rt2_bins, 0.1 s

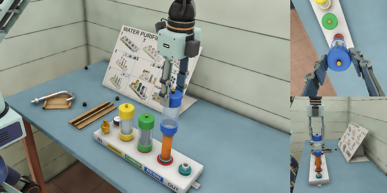R 354 -468 1119, 0 0 -100, 100 -9 0, 51. Base. Camera -163 -768 1471, 68 52 -52, 63 -78 4

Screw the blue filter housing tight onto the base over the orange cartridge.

0 128 128 125 128 128 128 180 128 128 128
